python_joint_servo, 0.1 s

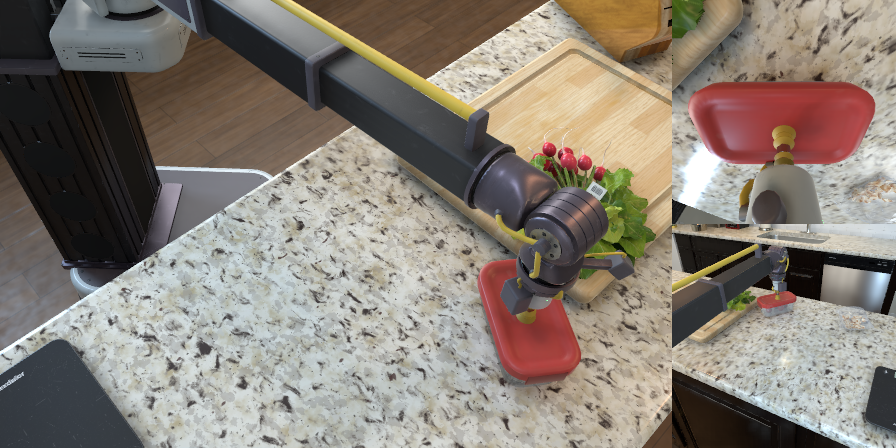R joints 46 93 245 245 0 -93 111, 729 -690 56, 0 0 -100, 39 -92 0, 0. Torso joints 615. Camera 507 -1123 784, -3 62 -78, 100 5 0
arm.servo_j([0.795, 1.621, 0.245, 0.245, 0.004, -1.622, 1.946])
arm.gripper.move(0.000)
torso.move(0.615)

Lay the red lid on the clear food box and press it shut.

arm.servo_j([0.795, 1.618, 0.245, 0.245, 0.004, -1.619, 1.946])
